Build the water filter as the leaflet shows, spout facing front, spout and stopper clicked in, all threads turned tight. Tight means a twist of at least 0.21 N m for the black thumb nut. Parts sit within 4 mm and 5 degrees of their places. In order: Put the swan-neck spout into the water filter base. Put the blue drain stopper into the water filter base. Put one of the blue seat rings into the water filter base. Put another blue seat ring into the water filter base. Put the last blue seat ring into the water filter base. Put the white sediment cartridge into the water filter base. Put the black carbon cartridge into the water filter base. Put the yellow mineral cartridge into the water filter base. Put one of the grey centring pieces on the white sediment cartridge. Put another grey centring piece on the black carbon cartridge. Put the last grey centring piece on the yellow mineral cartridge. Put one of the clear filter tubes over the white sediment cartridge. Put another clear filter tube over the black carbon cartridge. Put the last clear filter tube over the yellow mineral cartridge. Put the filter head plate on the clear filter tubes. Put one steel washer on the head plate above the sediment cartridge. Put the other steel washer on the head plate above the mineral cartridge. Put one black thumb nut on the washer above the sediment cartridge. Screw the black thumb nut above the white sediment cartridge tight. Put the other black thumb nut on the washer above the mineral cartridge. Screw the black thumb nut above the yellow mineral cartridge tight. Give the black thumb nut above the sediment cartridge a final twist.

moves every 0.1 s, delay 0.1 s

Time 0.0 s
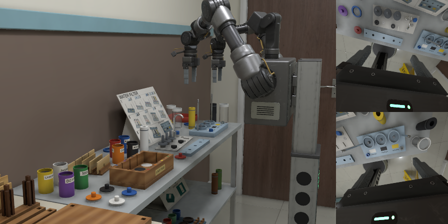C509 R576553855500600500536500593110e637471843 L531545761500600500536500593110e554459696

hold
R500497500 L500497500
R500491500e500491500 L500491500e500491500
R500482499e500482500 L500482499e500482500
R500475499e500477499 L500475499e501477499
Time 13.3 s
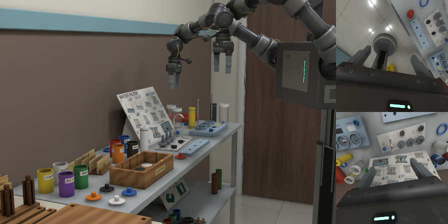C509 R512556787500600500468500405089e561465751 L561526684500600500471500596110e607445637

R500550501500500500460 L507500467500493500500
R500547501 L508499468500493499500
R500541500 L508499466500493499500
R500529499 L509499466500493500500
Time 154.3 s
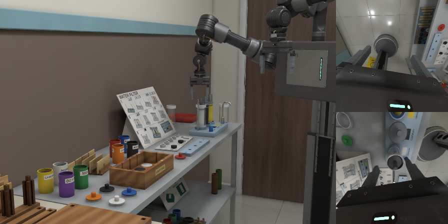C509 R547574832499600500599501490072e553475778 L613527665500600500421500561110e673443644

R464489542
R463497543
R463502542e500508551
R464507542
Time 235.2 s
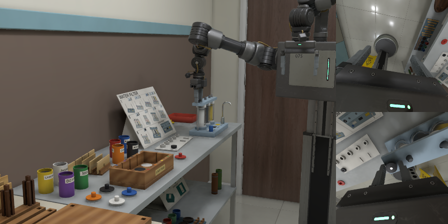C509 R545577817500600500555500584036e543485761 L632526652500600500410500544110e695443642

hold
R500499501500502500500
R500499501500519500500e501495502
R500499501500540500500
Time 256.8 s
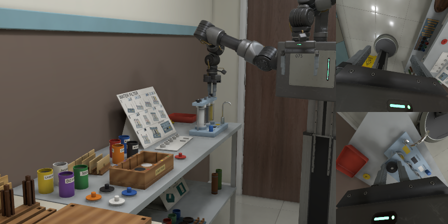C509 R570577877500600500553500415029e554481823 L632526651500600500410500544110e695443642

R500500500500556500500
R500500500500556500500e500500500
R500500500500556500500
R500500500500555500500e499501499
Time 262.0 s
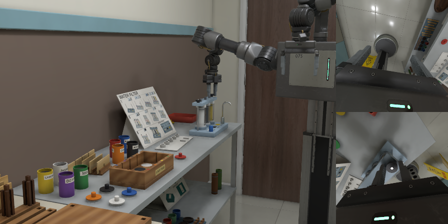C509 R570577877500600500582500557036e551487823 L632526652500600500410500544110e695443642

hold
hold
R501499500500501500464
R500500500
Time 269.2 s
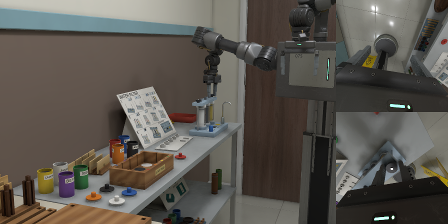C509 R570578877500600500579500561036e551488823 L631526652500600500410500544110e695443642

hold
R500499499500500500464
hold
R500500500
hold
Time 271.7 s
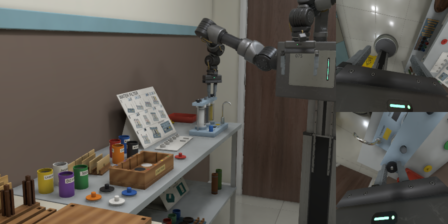C509 R570578877500600500404500473027e556478824 L632526652500600500410500544110e695443642

R500500500500556500500e499501499
R500501500500556500500
R500501500500555499500e501499500
R500501500500556500500e499502499
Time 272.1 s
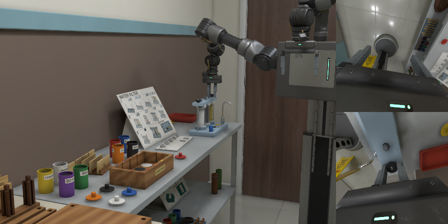C509 R570578877500600500415500553027e556478824 L632526651500600500410500544110e695443642

R500501500500556500500
R500501500500556500500e499501500
R500501500500555500500e498503500
R500501500500556500500
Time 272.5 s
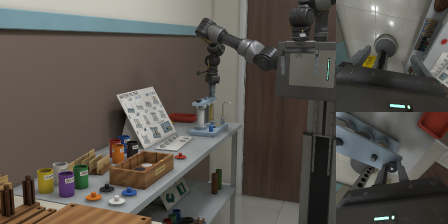C509 R570578877500600500481500598027e556478824 L632526652500600500410500544110e695443642

R500501500500552500510
R500501500499532500509
R500500500500512500500
R500500500500502500500
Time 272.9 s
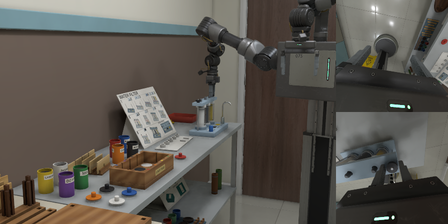C509 R570578877500600500539501592037e557476825 L632526652500600500410500544110e695443642

R500499500500496500500
R500499500500478500500
R501500500500459500500
R501500500500449500500
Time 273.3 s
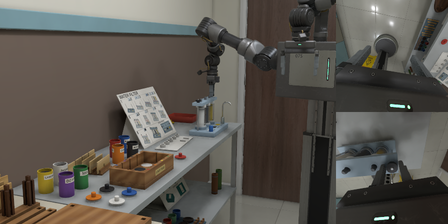C509 R570578877500600500519500598036e557477825 L632526651500600500410500544110e695443642

R500500500500448500500
R499500500500447500500
R500500499500447500500
R501500499500448500500
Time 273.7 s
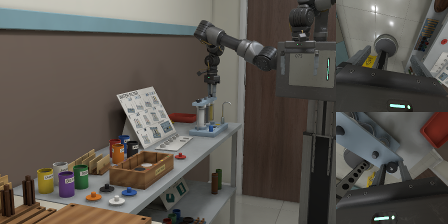C509 R570578877500600500445500583036e554481824 L631526652500600500410500544110e695443642

R501500500500448500500
R500500501500448500500
R500500500500448500500
R500500500500447500500
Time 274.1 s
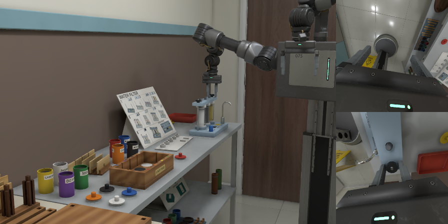C509 R570578877500600500402500521036e552484823 L632526652500600500410500544110e695443642

R500500500500448500500
R500499500500447500500e501499501
R500499500500448500500
R501500500500447500500
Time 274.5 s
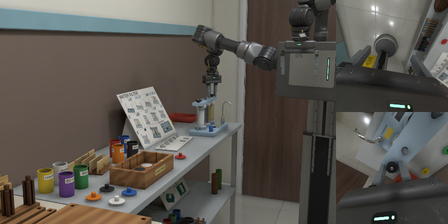C509 R570578877500600500415501447036e551486823 L631526652500600500410500544110e695443642

R501500500500447500500e501500501
R500500500500448500500e503495501
R500500499500448500500
R501499500500448500500e499502500
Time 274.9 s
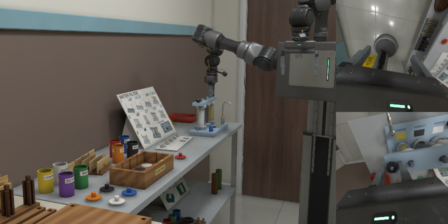C509 R570578877500600501477501403036e551486823 L631526652500600500410500544110e695443642

R500499500500447500500e502497502
R500500500500448500500
R500500500500448500500
R500500500500447500500e501498501
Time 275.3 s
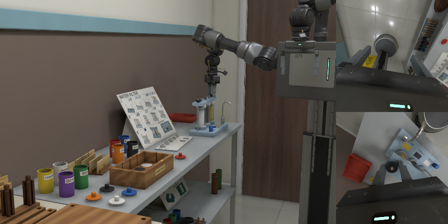C509 R570578877500600501552501415036e551486823 L632526652500600500410500544110e695443642

R500500499500448500500
R501500499500448500500
R501500500500451499500e500501500
R500500500500469499500
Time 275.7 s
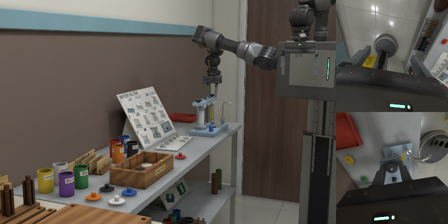C509 R571578877500600500597501475036e551487823 L632526652500600500410500544110e695443642

R500499500500488500500
hold
R500500500
R500500500500501500492
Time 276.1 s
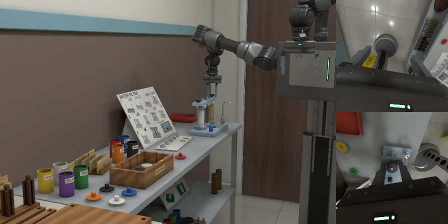C509 R570578877500600500600500494036e551486823 L632526652500600500410500544110e695443642

hold
R500500500500500500492
R500500500500500500492
hold
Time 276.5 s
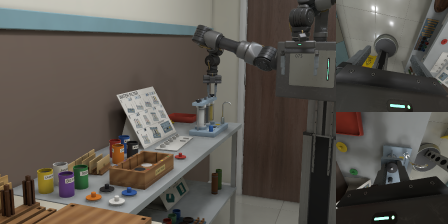C509 R570578877500600500600500493029e551486823 L632526652500600500410500544110e695443642

hold
R500500500500503500492
R500500500500521500500
R500500500500541500500
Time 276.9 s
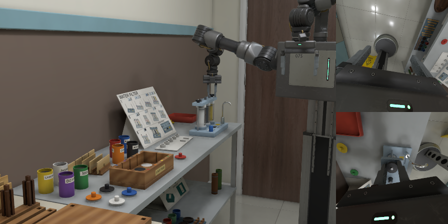C509 R570578877500600500599500488029e551486823 L632526652500600500410500544110e695443642

R500500500500551500500
R500500500500553500500e505489501
R500500500500553500500
R500500500500553500500
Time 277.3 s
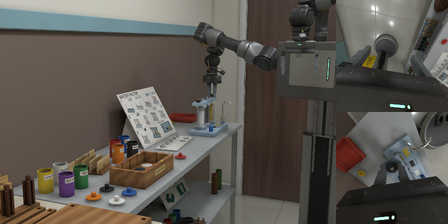C509 R570578877500600500565500424029e553483823 L632526651500600500410500544110e695443642

R500500500500553500500
R500500500500552500500
R500500500500545500500
R500500500500538500500
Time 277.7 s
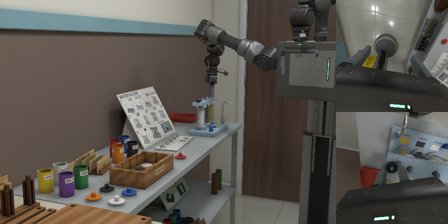C509 R570578877500600500495500400029e555480824 L632526651500600500410500544110e695443642

R500500500500535500500
R500500500500534500500e500501500
R500500500500533500500
R500500500500534500500
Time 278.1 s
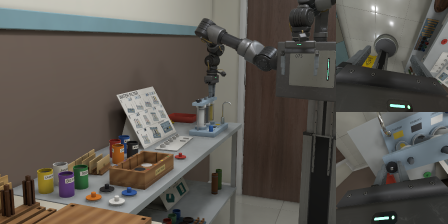C509 R570578877500600500446500416029e556478824 L632526652500600500410500544110e695443642

R500500500500534500500
R501500499500534500500e498503500
R501500499500534500492
R501500499500534500500e499502500
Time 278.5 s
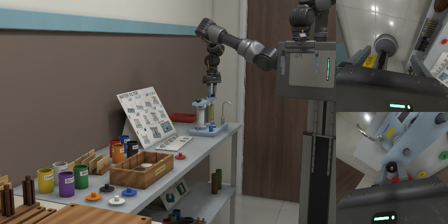C509 R570578877500600500412500452027e556478824 L632526652500600500410500544110e695443642

R501500499500534500500
R501500499500533500500
R501500499500534500500e498503499
R500500499500534500500
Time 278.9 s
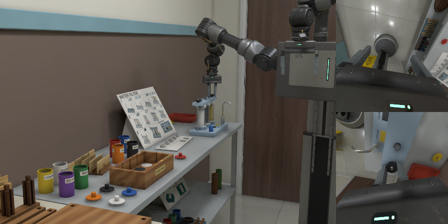C509 R570578877500600500400500500027e556477825 L632526652500600500410500544110e695443642

R500500499500534500500
R500500499500533500500
R500500499500533500500e498502499
R500500499500534500500e496506499
